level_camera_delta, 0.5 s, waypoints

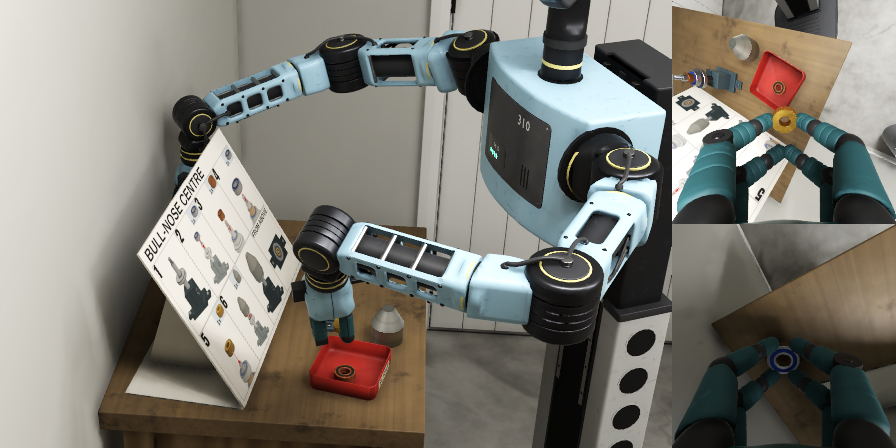R -243 1081 1801, 0 100 0, 87 0 -50, 10, tips 19 -13 130, 19 14 130, -19 11 129, -19 -12 130. L 6 938 1274, 3 91 40, 21 39 -90, 19, tips 19 18 131, 19 -17 131, -19 -5 126, -19 6 127. Base. Camera 1108, 1 52 86, 100 -2 0

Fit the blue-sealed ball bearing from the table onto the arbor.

R610435510500500500490t499509496i500484493m500487494r500515493 L501499501500500500486t499484494i501525488m500512494r500488494 B500500500
